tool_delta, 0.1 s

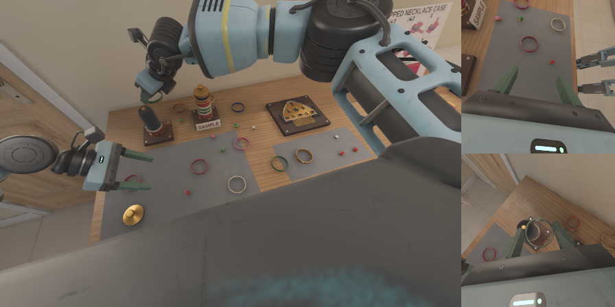R -250 314 418, -58 77 28, 42 -1 91, 58. L -233 393 181, 69 71 14, 20 0 -98, 78. Base. Camera 1328, 0 85 53, 100 0 0

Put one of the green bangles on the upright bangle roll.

R509471523501500498490 L500500500 B500500500
